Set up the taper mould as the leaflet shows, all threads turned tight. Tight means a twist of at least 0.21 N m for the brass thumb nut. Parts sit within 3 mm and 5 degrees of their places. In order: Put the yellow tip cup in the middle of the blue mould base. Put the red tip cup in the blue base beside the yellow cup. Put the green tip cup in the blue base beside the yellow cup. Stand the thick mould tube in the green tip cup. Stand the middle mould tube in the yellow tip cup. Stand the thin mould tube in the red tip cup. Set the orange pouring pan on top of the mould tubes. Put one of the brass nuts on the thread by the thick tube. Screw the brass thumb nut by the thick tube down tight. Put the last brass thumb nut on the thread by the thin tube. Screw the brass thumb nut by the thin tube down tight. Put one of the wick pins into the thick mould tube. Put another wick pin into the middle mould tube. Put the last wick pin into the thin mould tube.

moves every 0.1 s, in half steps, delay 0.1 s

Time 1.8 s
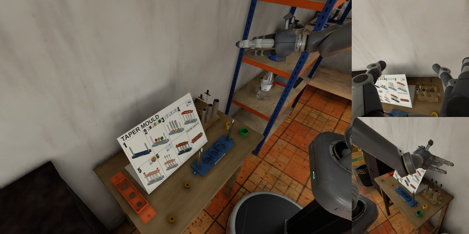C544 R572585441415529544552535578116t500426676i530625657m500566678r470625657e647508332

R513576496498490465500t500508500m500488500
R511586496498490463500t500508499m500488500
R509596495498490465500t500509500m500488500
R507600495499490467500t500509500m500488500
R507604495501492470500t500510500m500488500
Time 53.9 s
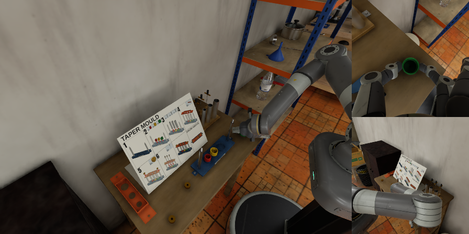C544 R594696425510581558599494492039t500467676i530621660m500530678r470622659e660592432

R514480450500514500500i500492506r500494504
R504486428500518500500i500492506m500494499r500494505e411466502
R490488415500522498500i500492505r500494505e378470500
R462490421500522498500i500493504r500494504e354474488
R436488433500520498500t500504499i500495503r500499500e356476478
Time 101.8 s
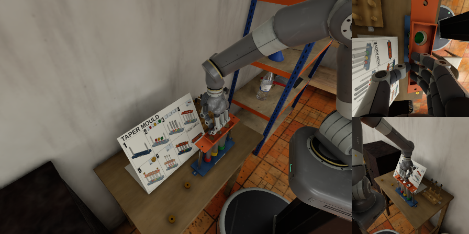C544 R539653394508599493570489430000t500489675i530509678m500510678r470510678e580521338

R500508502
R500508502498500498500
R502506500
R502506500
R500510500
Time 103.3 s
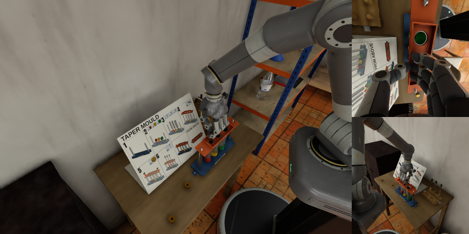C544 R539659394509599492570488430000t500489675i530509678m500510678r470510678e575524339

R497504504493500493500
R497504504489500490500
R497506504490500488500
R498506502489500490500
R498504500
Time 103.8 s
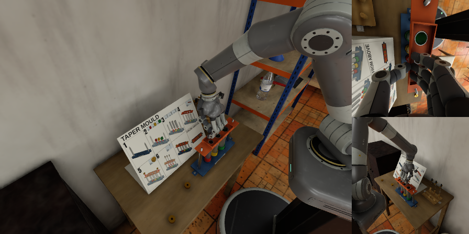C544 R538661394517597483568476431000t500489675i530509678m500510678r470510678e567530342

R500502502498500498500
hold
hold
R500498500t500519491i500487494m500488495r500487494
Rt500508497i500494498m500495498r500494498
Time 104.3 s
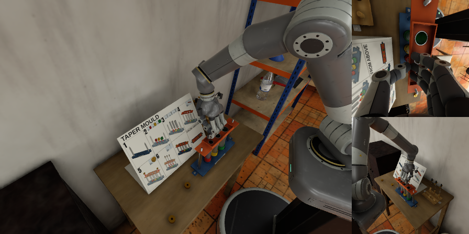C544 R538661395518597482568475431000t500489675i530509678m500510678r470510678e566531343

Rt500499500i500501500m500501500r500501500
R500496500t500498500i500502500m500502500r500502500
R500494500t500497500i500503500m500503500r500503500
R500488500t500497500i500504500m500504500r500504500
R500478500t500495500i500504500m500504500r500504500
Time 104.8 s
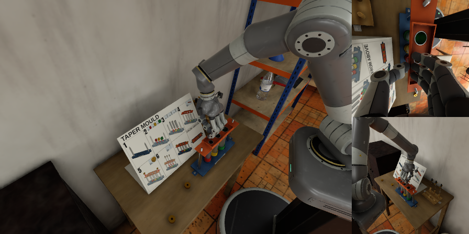C544 R538660395518597482568475431004t500486676i530513678m500513678r470513678e567530343

R500470500i500503500m500503500r500503500
R502478500i500502500m500502500r500502500
hold
R500500500t500499500i500501500
hold
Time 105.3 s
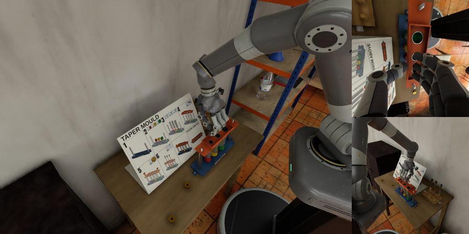C544 R538655394518597483568475431011t500482676i530516678m500516678r470516678e570528342

Rt500499500i500501500m500501500r500501500
Rt500489504i500516504m500511503r500516504
Rt500468508i500549506m500534507r500549506
Rt500446505i500580494m500556504r500580494
Rt500441498i500578483m500556498r500578483
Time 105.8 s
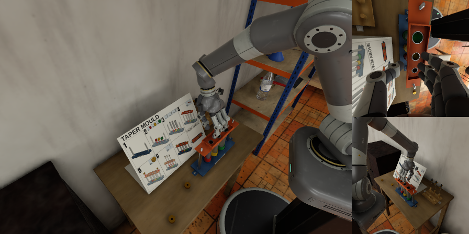C544 R538656394518597483568475431071t500454683i530563685m500549685r470563685e570528342

Rt500456494i500551480m500542493r500552480
Ri500523487
Rt500485495i500516489r500515489
Ri500512491r500512490
R500498500t500500498i500509493m500497499
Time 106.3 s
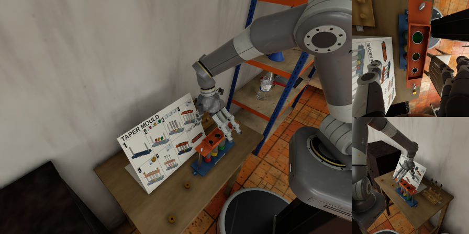C544 R538656394518597483568475431152t500408677i530621660m500590679r470620661e570528342

R497484493t500512499m500488499
R492470485500498500500
R485472467500492502500t500509499m500489500
R477480452502486502500t500507499m500488500
R473492443504484503500t500507499m500488500
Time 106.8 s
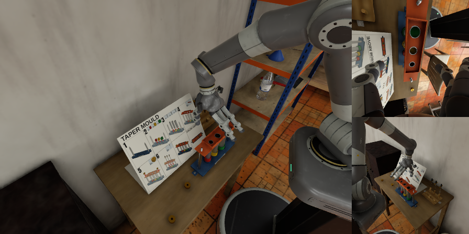C544 R535650388518597484572476435128t500422676i530625657m500573678r470625657e575525338

R473500441504482503500t500507500m500488500
R473506443501482504500t500507500m500488500
R471510445501480504500t500507500m500488500
R470514446501480504500t500508500m500488500
R468516446501480504500t500509500m500488500
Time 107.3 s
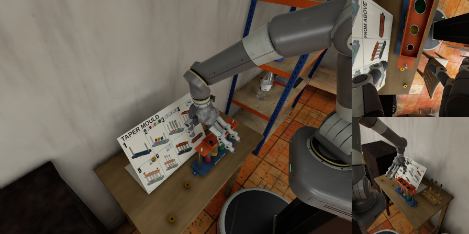C544 R527652372517598490584480449100t500432676i530625657m500554678r470625657e577524331

R468518448501480504500t500510500m500488500
R470522448501480504500t500510500m500488500
R470526450501480506500t500510500m500488500
R471528455501480506500t500510500m500488500
R472532461501478506500t500509500m500489500
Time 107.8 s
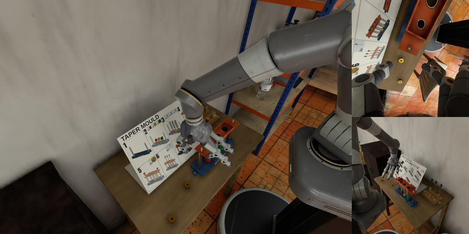C544 R520658360515599494592484464071t500444676i530625657m500538678r470625657e575526326

R472536463501478506500t500511500m500495500
R473542467501480506500t500512500m500497500
R478548472501480504500t500512500
R481554479501480504500t500512500
R484558483501482506500t500502499m500496499r500500501e474524500
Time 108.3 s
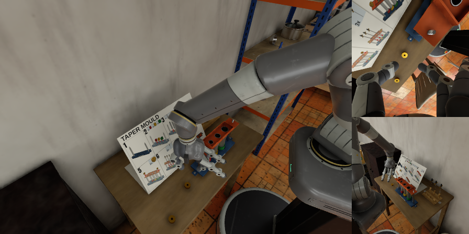C544 R512671350511599499598489485046t500461676i530625657m500530678r470625657e568533320

R490558488499486506500t500510497i500497502m500483495r500497503
R493556493499488504500t500503500i500499500m500499500r500500501
R494552497499490504500t500511498i500498501m500490497r500497503
R496546497499494504500t500502501i500502498m500509502r500501499
R500534500500496502500
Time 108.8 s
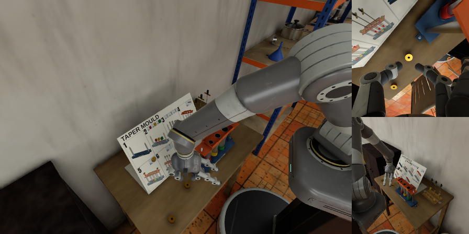C544 R510686348508600499600492496028t500470675i530622658m500521676r470623659e560540321

R502526500
R500514500r500503497
Rm500501501
Ri500501500
hold
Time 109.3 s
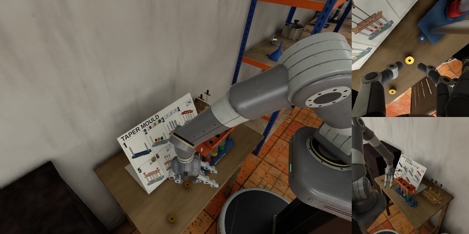C544 R510689348508600499600492497038t500468676i530625657m500530678r470622659e558543321

R500502500t500503500m500497500r500503497
R502516500t500505499i500498502m500492498r500502498
R502532500502500500500t500503500i500499500m500498500r500503497
R500536500t500506499i500499501m500491498r500502498
R500534500t500500501i500501499m500502501r500505496
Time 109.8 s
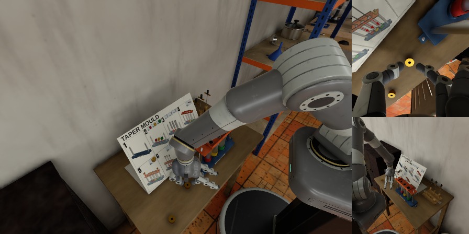C544 R510695348508600500600492497028t500472675i530622660m500524677r470621660e556546321

R500524502i500504496
R500516502i500503497r500503497
Rt500499500
Ri500503497
hold
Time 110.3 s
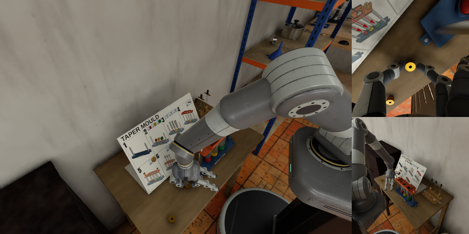C544 R510699348508600500600492497031t500472676i530622659m500526678r470624657e553549321

hold
R500502500t500505500i500503498m500495500
hold
Rt500505500m500494500
R500498500t500505500m500498500
R500486500t500503499i500500501m500495498r500499501
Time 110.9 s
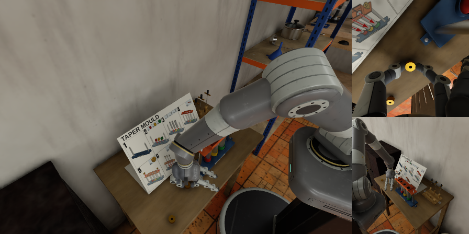C544 R510699348508600500600492497024t500476676i530624657m500523679r470625657e553549321

R502468500t500505498i500494505m500491497r500494505
R506446499t500506497i500493506m500488495r500493506
R512430500500498500500i500489509m500489496r500492506
R527418498500494500500t500507498i500494505m500489497r500492506
R540412501500486500500i500495503r500492506
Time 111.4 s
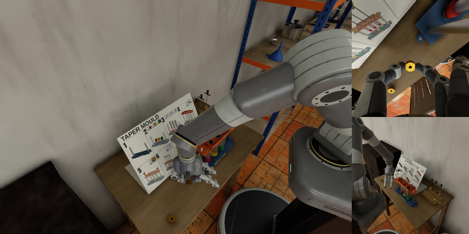C544 R512686348507600500600493498022t500476676i530613667m500521678r470617663e560541320

R554416505500470498500i500497502r500492505
R563422510500454498500i500497502r500492505
R572430518500442498500i500495503m500489496r500492505
R577438527500436498500i500496502r500492505
R577446537500432498500i500497502r500492505
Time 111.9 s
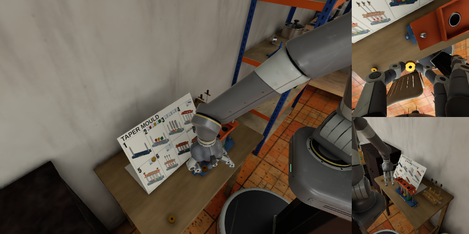C544 R531663352506600503591493542022t500476676i530605672m500521678r470603672e587519328

R577452547500430498500i500496502r500494503
R576460557502428498500
R573466565502428498500
R567472572500428498500i500497501r500498501
R560476579500428498500
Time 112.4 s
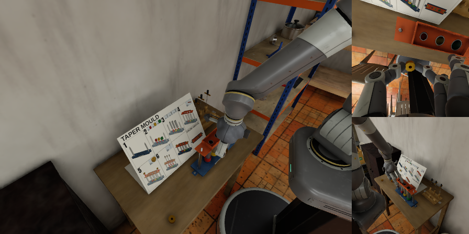C544 R550652368502600506545493589022t500476676i530600674m500521678r470597676e612510343

R553480584502430498500i500497501r500498501
R549484585502432498500i500496502
R541490582502436498500
R532494578502442498500
R527496573502448498500
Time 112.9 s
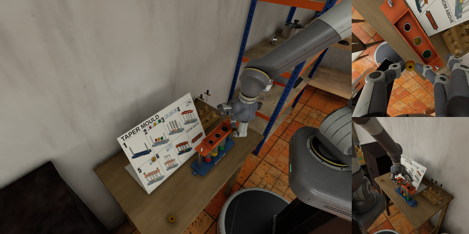C544 R563649390498600507484493598022t500476676i530595676m500521678r470595676e623509350

R521498568502450498500
R520500566502450500500
R516500563502452500500
R511504558502450500500
R509508554500448498500
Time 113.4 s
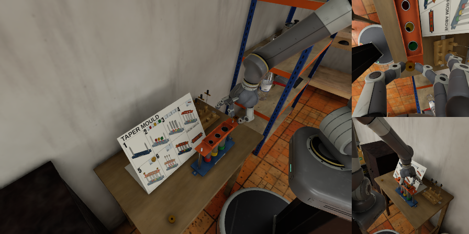C544 R567649407494600506441492580022t500476676i530595676m500521678r470595676e616509351

R507514544500454498500e459506518
R504524525502466500500
R502526511502478500500
R500514502500490500500
hold
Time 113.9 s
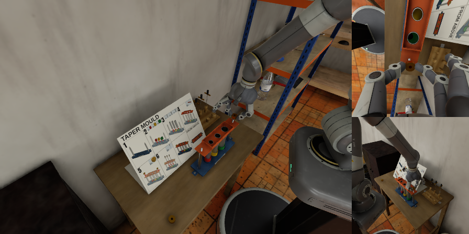C544 R568654414494600504421492561022t500476676i530595676m500521678r470595676e608511354

hold
hold
R500502498502500498500t500511496i500502499m500484494r500502499
Rt500516494m500477491
R502502498i500500499r500500499
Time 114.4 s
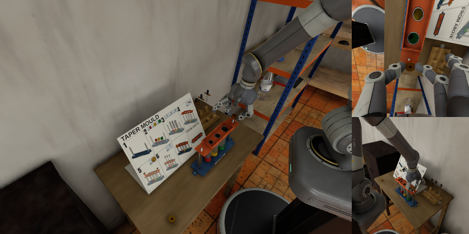C544 R568654413494600505421492561021t500476676i530596676m500521678r470596676e607511354

R502504500i500499500r500499500
R500506500
R498508500m500477490
R500510500
R500512500
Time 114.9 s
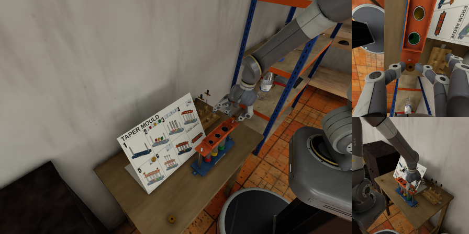C544 R568656413494600505421492561020t500477676i530595676m500520678r470595676e605512355

R500510500
R500510500
hold
R500504500
hold
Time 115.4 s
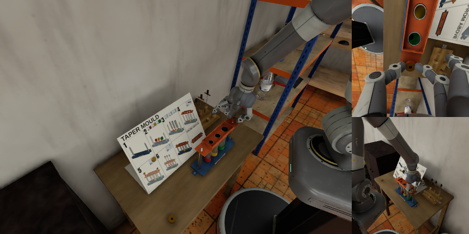C544 R568658413494600505421492561020t500477676i530595676m500520678r470595676e603512356

hold
hold
R500500500498540500500t500522490i500501500m500467484
R500500500498580500500t500527488m500461480
R500500500498596502500i500499500m500460479
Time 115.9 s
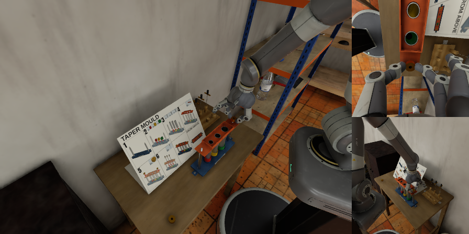C544 R568658413496600506442493581019t500478675i530596676m500520678r470595676e601513355

R500500500498598502500
R500500500496602499500r500499500
R498500500496606499500e454514472
R500500500498608500500
R500500502496610499500
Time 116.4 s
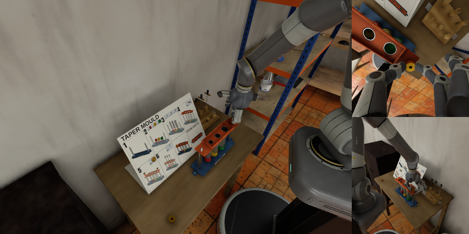C544 R568659413501600504536496593019t500478675i530595676m500521678r470594676e591516348

R500500502496610499500
R500500502496610497500
R502500500494610497500
R502500500496608497500
R502500500496608497500
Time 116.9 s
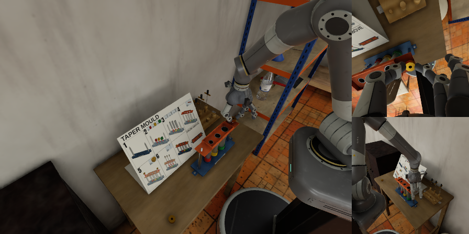C544 R568659414504600497599497514019t500478675i530595676m500520678r470594676e574525341

R504498501496610497500
R504500501496610497500
R504500501496610497500
R504498501494608497500
R504500501495608495500
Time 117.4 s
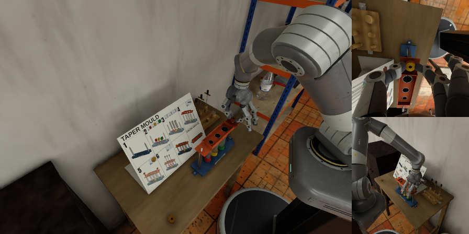C544 R568659414501600492569494428019t500478675i530595676m500520678r470594676e561536336

R504500499495610495500
R504500499496610497500
R504500499496610497500
R504500499494610497500
R502500498494592497500
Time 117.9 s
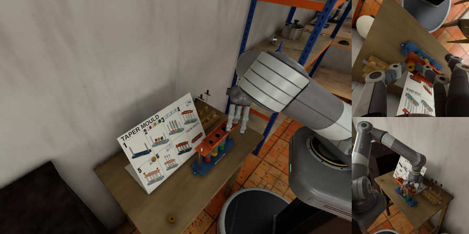C544 R568659414493599491462489408019t500478675i530595676m500520678r470594676e545558331

R502500498496562497500
R502500498496544499500
R502498498498536500500
R502498498498536500500e481550495
R502500498498536500500e466594495
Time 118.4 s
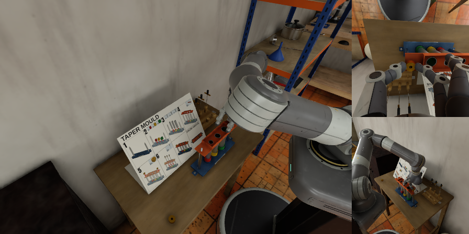C544 R569659414491599493424489436019t500478675i530595676m500521678r470594676e540570328

R500500498498526500500e472588497
R500498498498512500500
hold
hold
hold
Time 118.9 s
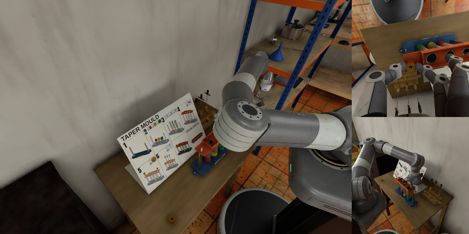C544 R569659414491599494416489446019t500478675i530595676m500521678r470594676e536582328

Rt500513495m500478491e497510504
Rt500501500m500499500e495518503
R502498500495494503500t500498500m500501500e495502515
R502498500495482507500t500498500m500502500
R502498502497448508500t500497499m500503499
R500498500503412507500t500495500i500509496m500505499r500509496
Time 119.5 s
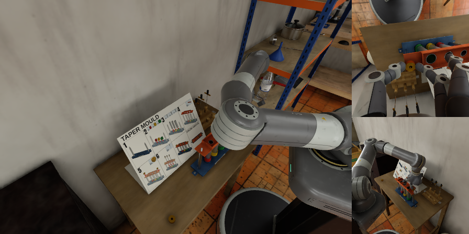C544 R569658414488599490424485437025t500475675i530595676m500524679r470594676e536578332

R498498502505396505500t500495500i500516492r500519490
R498498500507394505500i500517490r500517490
R498498500507392505500i500516489m500501500r500516489
R498500500507392505500i500514490r500512491
R498500500507394505500
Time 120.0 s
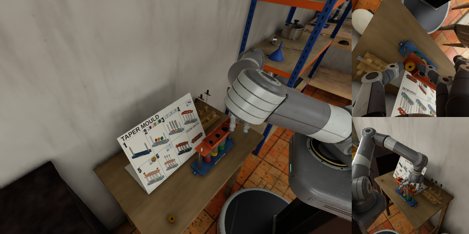C544 R569658414494599487502487401034t500471675i530613666m500528678r470613665e542563333

R500498500505394505500i500506495r500506496
R500498500505396505500r500504497
R498500500507396505500i500502498
R498500498507394505500r500501499
R500498498507394507500
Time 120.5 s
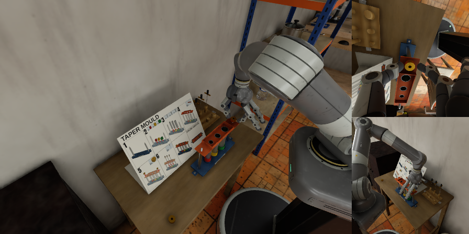C544 R568658414502600491591495458034t500470675i530624657m500528678r470624657e555543333

R502498498507394507500
R502500498507394505500
R500500498507396505500
R500498498505396505500
R502498498505394505500
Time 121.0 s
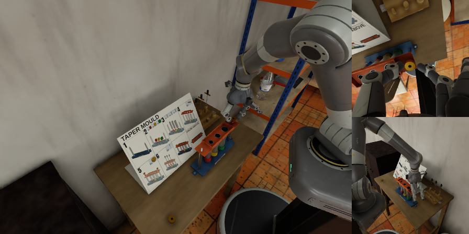C544 R568658413501600499583500556034t500470675i530624657m500528678r470625657e573526338

R502500500507394505500
R500500500507396507500
R500500498505396507500
R502500500505396505500
R502500500507398505500e549484532
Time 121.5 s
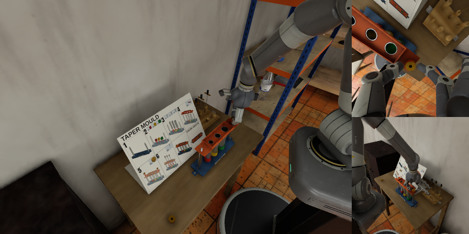C544 R569658413494600502496498600034t500470675i530624657m500528678r470625657e593515350

R500498500505404505500
R502498500505406505500
R502500502505408507500
R502500502505408505500
R500500500505408505500
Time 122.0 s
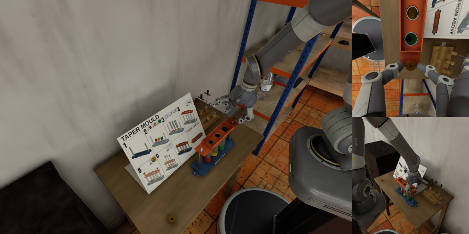C544 R569658414488599499419490557034t500470675i530624657m500528678r470625657e602513357

R500502500503410505500
R502502502503416505500
R500502502504446503500
R500502500
R500500498500498500500
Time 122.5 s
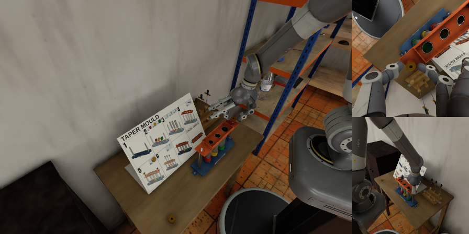C544 R569658414487599494401486494034t500470675i530624657m500528678r470625657e603513361

hold
Rt500502500m500497500
R500502502t500504500m500495500
R500504502
R500504500t500504500m500495500
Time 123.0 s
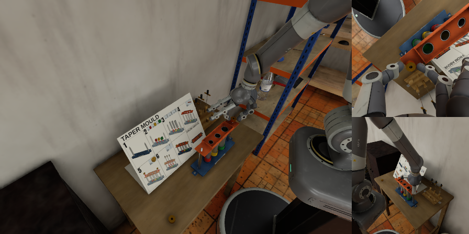C544 R569659414487599494401486493031t500472675i530624657m500526678r470625657e603513361

Rt500504500m500500501
Rm500501500
R500500500500504500500t500504501
R500500500498536498500t500502499m500492497r500499501e492500489
R500500498494572497500t500512495i500495504m500476491r500494505
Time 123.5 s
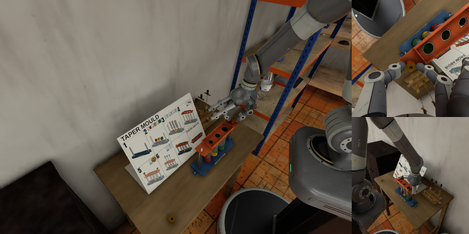C544 R569659414487599495401487498025t500477676i530624657m500525678r470625657e602513360

R498500498495588495500t500520491i500493506m500465484r500493506
R500500498495592495500t500525488i500492506m500461480r500492506
R500500498495592495500t500524489i500492506r500492506
R500498498495594495500t500525489i500492506r500492506e474506471
R500498500495596495500i500492505r500492505
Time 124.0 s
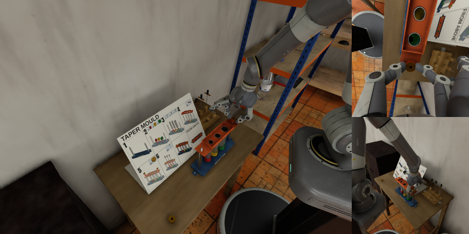C544 R569659414489599500433492573019t500478675i530615665m500520677r470614665e597514354

R500500500495598493500i500492505r500492505
R500500500493602493500i500492505m500462481r500492505
R500498500493606493500i500492505r500492505
R500498500493608493500i500492504r500492505e430534454
R500500500493610495500t500526488i500492504m500463482r500494503
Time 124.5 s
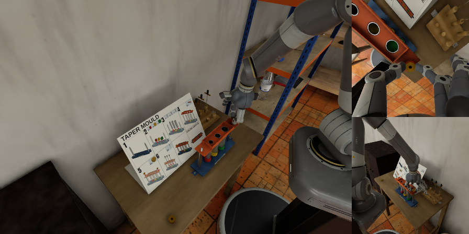C544 R568659414495600502513498599019t500477675i530604672m500520677r470603672e587518347

R500500500493610495500
R500500500493610493500
R500500500493610493500i500498501m500464482r500498501
R500500500493610495500
R502500502493610495500
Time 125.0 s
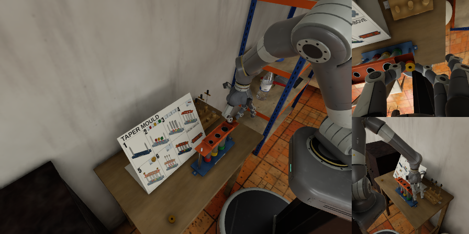C544 R568659414502600497596499528019t500477675i530596676m500519677r470597676e562535335

R502500502493610495500
R502500500495610495500
R502500502495610495500
R502500502493608495500
R504500501493610495500
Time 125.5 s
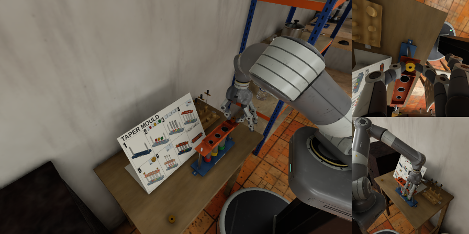C544 R568659414500600490578494438019t500477675i530595676m500520677r470596676e550549332

R504500501493610495500
R504500501493610493500
R504500501491610494500
R504500499491610494500
R504500499493608495500
